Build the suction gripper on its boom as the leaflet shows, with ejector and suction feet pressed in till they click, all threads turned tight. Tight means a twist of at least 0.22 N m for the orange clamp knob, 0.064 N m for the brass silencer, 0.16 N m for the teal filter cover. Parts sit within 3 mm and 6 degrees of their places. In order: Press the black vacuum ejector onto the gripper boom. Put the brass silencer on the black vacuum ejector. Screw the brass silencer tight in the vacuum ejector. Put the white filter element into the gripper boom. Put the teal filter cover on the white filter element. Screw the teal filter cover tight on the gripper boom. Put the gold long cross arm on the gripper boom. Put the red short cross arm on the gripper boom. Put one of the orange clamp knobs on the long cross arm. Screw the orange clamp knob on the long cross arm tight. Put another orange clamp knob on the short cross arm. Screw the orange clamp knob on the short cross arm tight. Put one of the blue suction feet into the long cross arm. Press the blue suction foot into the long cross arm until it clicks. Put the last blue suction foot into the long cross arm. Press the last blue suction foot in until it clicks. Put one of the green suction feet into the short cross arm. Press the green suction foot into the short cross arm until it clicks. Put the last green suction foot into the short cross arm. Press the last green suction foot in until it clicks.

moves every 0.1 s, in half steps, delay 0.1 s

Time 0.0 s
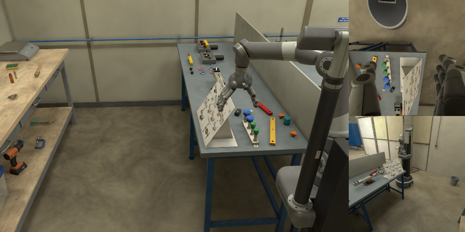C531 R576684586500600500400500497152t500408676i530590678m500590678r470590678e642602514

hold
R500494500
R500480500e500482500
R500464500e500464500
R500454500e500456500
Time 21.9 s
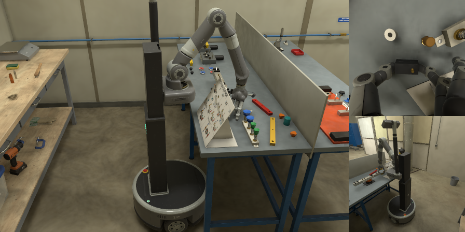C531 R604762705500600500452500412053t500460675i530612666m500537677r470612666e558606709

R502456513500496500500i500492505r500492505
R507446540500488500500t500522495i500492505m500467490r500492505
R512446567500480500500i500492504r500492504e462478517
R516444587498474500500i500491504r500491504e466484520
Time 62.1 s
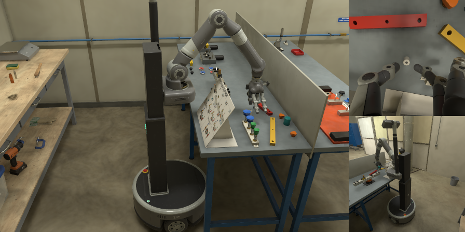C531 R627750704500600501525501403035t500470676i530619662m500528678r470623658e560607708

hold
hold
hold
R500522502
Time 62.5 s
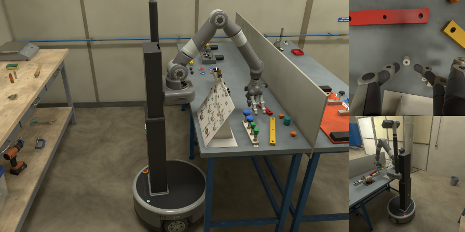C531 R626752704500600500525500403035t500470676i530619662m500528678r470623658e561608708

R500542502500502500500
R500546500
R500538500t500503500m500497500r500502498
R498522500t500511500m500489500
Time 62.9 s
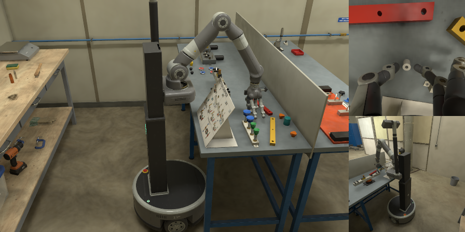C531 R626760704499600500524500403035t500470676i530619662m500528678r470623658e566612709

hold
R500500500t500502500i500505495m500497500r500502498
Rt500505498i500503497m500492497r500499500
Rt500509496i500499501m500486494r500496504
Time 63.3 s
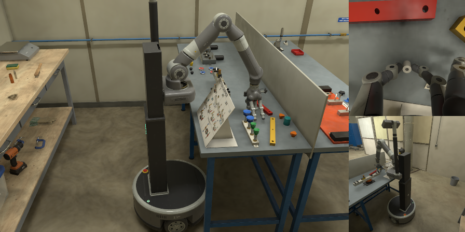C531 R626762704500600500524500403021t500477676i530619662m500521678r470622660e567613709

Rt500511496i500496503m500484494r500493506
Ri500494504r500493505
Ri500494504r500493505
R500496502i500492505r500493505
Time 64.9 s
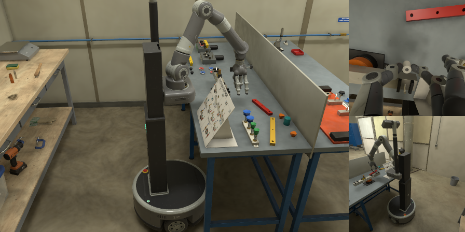C531 R604731748501600499518499402017t500479675i530595676m500519677r470601674e536596721

R437452578500508502500
R435454575500508502500r500497501
R438464570500506502500
R446478561500506502500
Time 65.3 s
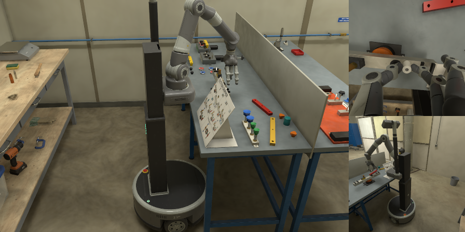C531 R590722764500600499512499401017t500479675i530594676m500519677r470597675e525592721

R464506538r500498501
R485528515
R497524504502500500500
hold
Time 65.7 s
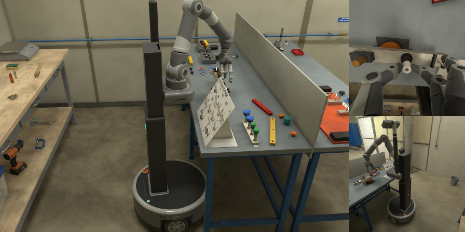C531 R585725770500600499510499401017t500479675i530594676m500519677r470595676e525593723

hold
R500500500
hold
hold
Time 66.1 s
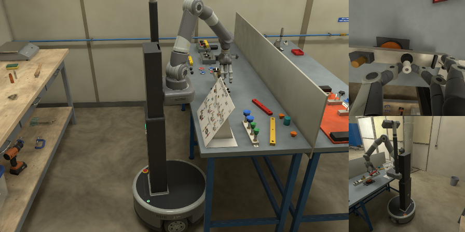C531 R585725770500600499510499401017t500479675i530594676m500519677r470595676e525593723

R500502500
hold
R502500500
hold
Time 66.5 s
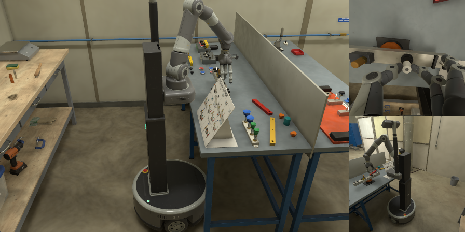C531 R585725770500600499510499401017t500479675i530594676m500519677r470595676e525593723

hold
hold
R498504500
R498506498
R498506498498500500500
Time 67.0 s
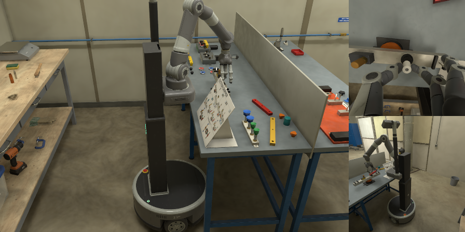C531 R585726770500600499510499401017t500479675i530594676m500519677r470595676e525593724

R498506500
R498506500
R500508500
R500510500
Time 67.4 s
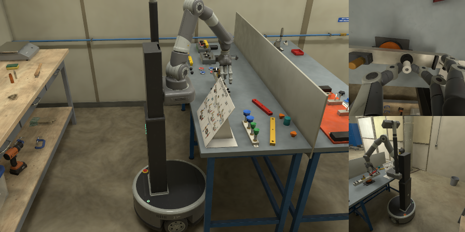C531 R585727769500600498510498401017t500479675i530594676m500519677r470595676e526594725

R500510500
R500510500
R500510500
R500508500
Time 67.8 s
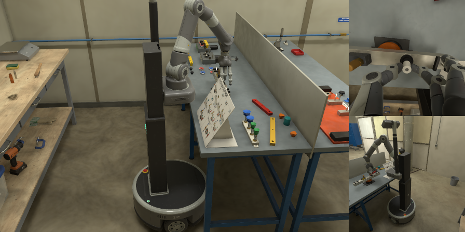C531 R585729770500600498510498401017t500479675i530594676m500519677r470595676e527594725

R500508500
R500510500
R502510500
R502510500
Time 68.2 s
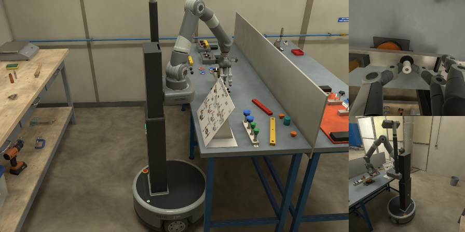C531 R585731770500600498510498401017t500479675i530594676m500519677r470595676e528595727

R500508498
R500500500
hold
hold
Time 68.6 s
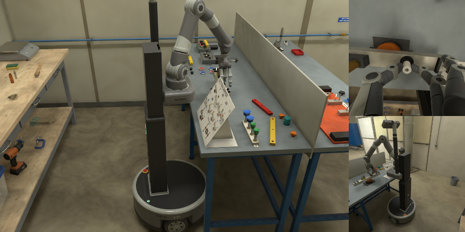C531 R585731770500600498510498401017t500479675i530594676m500519677r470595676e528595727

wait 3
Rt500507498m500489496
Rt500502499m500496499
Rt500499500m500501500
Rt500498500m500502500
Rt500497500m500503500
Rt500496500m500503500
R500500498m500503500
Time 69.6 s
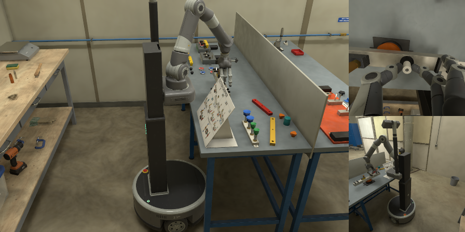C531 R585732770500600498510498401021t500477675i530594676m500522677r470595676e528595727

R500496498t500497500i500514493m500503500r500513493
R500474500t500497501i500520489m500503501r500519490
R500448500i500520488r500523486
R500418498t500498501i500516489
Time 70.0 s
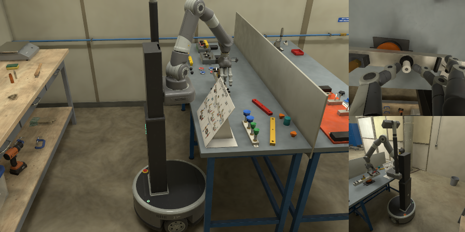C531 R585728770500600498510498401029t500473675i530609669m500525678r470610669e525593724

R503398494500496500500i500511491m500501500r500508493
R510392479500486502500t500499500i500507494r500505496
R518396461500474502500t500496500m500504500r500505496
R528412438498458502500t500489500i500503497m500511500r500508493
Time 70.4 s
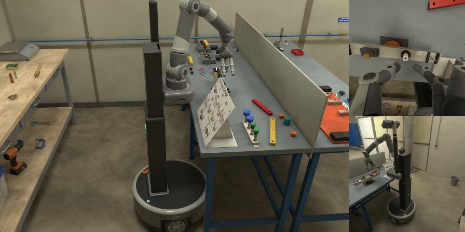C531 R586706767500600499518499402032t500471676i530620661m500527678r470619662e517589712

R535428421497446504500m500510500r500505496
R539438412497440504500
R542440408497438504500i500503497
R540440406497438504500i500503497r500502498
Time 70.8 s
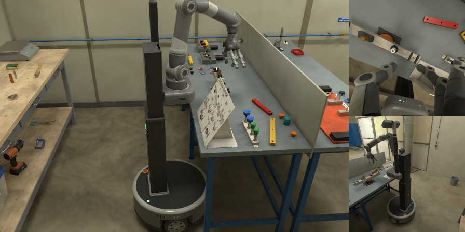C531 R594690749500600498556499417052t500462676i530619662m500537678r470623658e513587704

R540442408497438504500i500503497
R542442408495438503500i500503497
R542444408495438503500
R544450409496436501500
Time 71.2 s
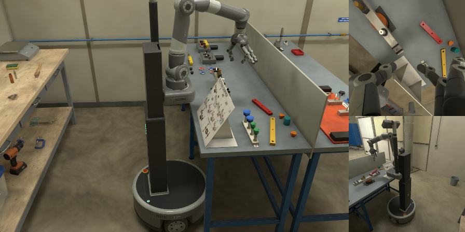C531 R603677729499600497588499453053t500461676i530616664m500537678r470623659e512587701

R545460411496434501500
R553476414496434501500i500506495
R560492418496430501500
R567516423496428499500
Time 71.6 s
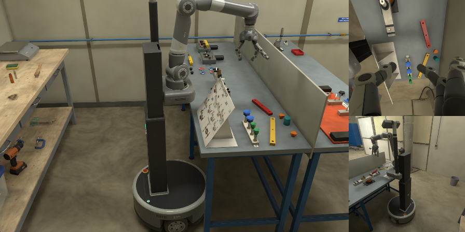C531 R612669711501600495600499495053t500461676i530616665m500537678r470623659e515587701

R573538428496430499500i500505496
R574558441496434497500i500505496
R576574453496438497500i500505496
R573580461496442497500i500504496
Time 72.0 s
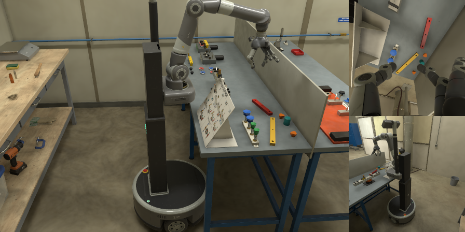C531 R628677696503600494588500547053t500461676i530621661m500537678r470623659e529590704

R569584466497446495500
R569586468497448493500
R569588468497448493500
R569588468499448496500e571542489
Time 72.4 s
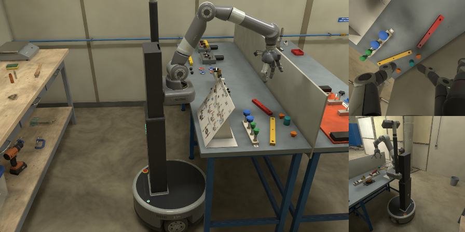C531 R644695688507600494561500579053t500461676i530624657m500537678r470623659e545597704

R569586468499448496500e572546483
R571586469499446494500e570550473
R571586469501446494500
R569588468501448496500
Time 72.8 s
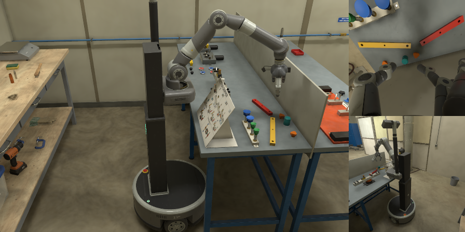C531 R659714680510599497525501597053t500461676i530624657m500537678r470623659e562608700

R569588468501450496500
R555588476501458496500
R540586483501470496500
R522574492501484496500
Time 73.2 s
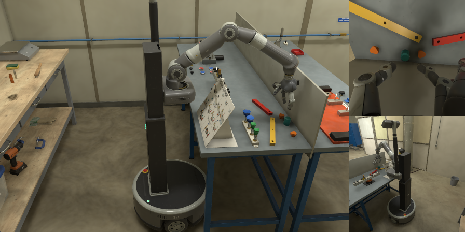C531 R673734673511599501488500599053t500461676i530624657m500537678r470623659e578624690

R510558500500494498500
R503534505
hold
R500500502
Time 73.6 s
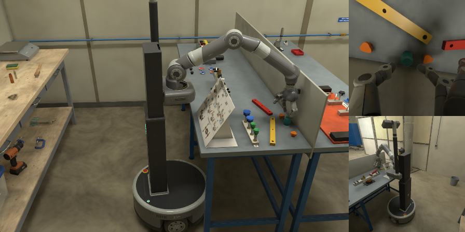C531 R677747672511599502480500598053t500461676i530624657m500537678r470623659e583632687

hold
hold
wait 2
R498498500
hold
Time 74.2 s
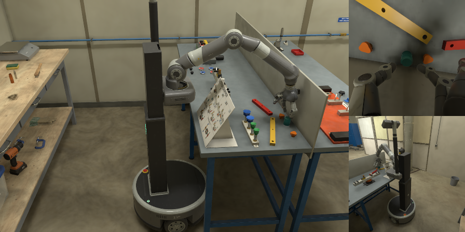C531 R677747672512599502480500598053t500461676i530624657m500537678r470623659e583632687

R500498500
hold
hold
R502522500
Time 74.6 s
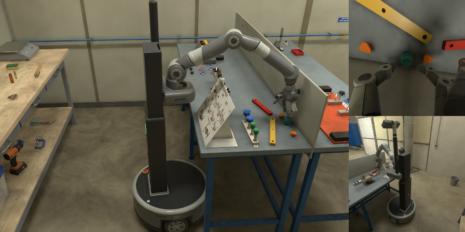C531 R676746672512599502480500598053t500461676i530624657m500537678r470623659e583632687

R506542501500498500500
R508548500
R506540499t500504500m500496500r500502498
R500522500t500512500m500488500
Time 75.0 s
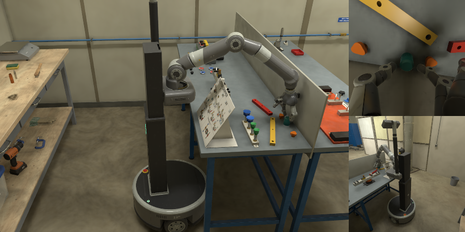C531 R678755672511599503479500598053t500461676i530624657m500537678r470623659e585636686

R500506500t500512500m500488500
Rt500505499i500499501m500493498r500501499
Rt500512496i500494505m500482494r500498501
Rt500519493i500493506m500471488r500495504
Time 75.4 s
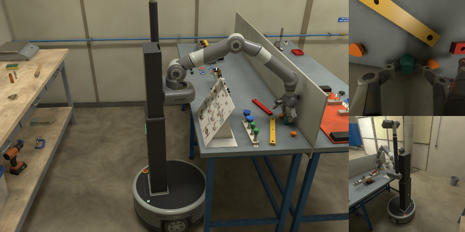C531 R678756672511599502479500598036t500469676i530624657m500528678r470622660e586638686

Rt500521493i500492506m500470488r500493506
Ri500492506m500470488r500494504
Ri500492506r500495503
R500496500i500492505m500469488r500496503
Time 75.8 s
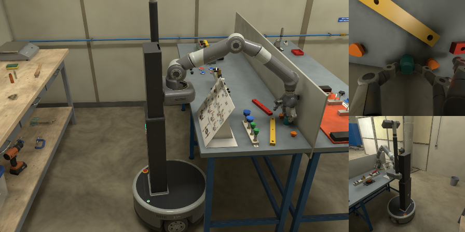C531 R678756672512599502480500598033t500471675i530613666m500527677r470611668e586638686

R498478502i500492505r500492505
R491458504500502500500i500492505r500493504
R470452521500506500500i500492505r500497501
R446458541500510500500i500492504r500497501
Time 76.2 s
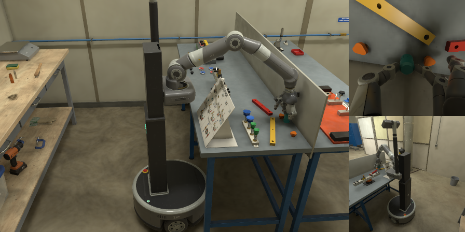C531 R676750673512599502481500598033t500471675i530605671m500527677r470603673e584634687

R428460556500514500500i500493504r500495502e448424547
R415462561500518500500i500494503r500494503
R410464567500518502500r500494503
R410466567500518502500
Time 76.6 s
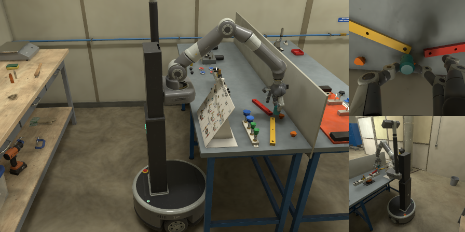C531 R660742685513599501492500600033t500471675i530596676m500527677r470599674e573618695

R414466569500516502500
R415468572500516502500
R419468574499516504500
R420470579499514504500
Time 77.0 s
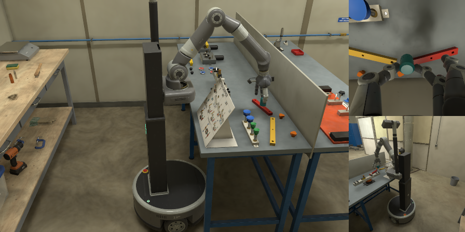C531 R640735701513599499505500600033t500471675i530595676m500527677r470596676e557604704

R424470581500514502500
R425470584500514502500
R429472586502512502500
R430474589502512502500
